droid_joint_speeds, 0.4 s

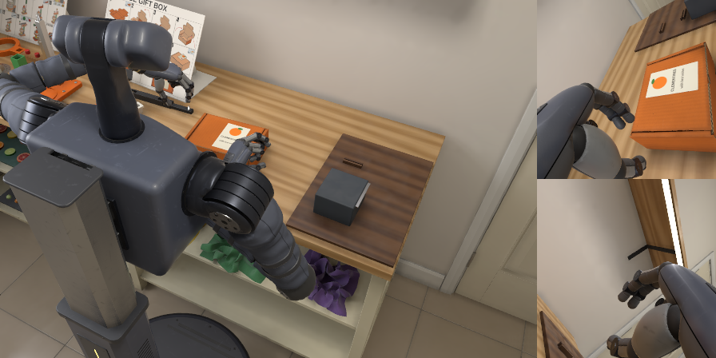R joints 15 20 -73 125 -82 -96 46, 422 -98 951, 75 -52 -41, 55 15 82, 42, tips 15 18 125, 24 75 125, 6 75 126, -10 40 66, -21 39 59. L joints 49 68 -48 112 94 -52 -21, 509 229 966, 12 -17 -98, -57 79 -21, 42, tips 15 -19 125, 24 -75 126, 7 -75 125, -10 -41 64, -21 -40 59. Torso joints 673. Base. Camera -452 -531 1815, 65 31 -70, 45 -89 2

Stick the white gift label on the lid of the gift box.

[0.00, 0.00, 0.00, 0.00, 0.00, 0.00, -0.01, 0.56, 0.000, 0.000, 0.000, 0.000, 0.000, 0.000, 0.000, 0.000, 0.000, 0.000, 0.000, 0.000, 0.000, 0.000, 0.000, -0.01, 0.02, 0.01, -0.01, 0.03, 0.00, -0.03, 0.56, 0.000, 0.000, 0.000, 0.000, 0.000, 0.000, 0.000, 0.000, 0.000, 0.000, 0.003, 0.002, -0.001, 0.003, 0.002, 0.000, 0.000, 0.000, 0.000]
